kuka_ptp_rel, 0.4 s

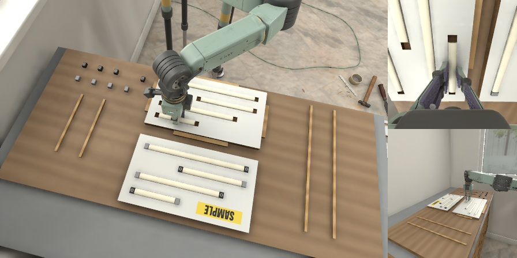R joints -70 102 85 108 77 91 46, 681 117 54, 0 0 -100, 100 8 0, 16. Torso joints 590. Base. Camera 971 246 737, -36 -9 -93, -31 95 3

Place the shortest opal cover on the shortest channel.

GRIP(31.2)
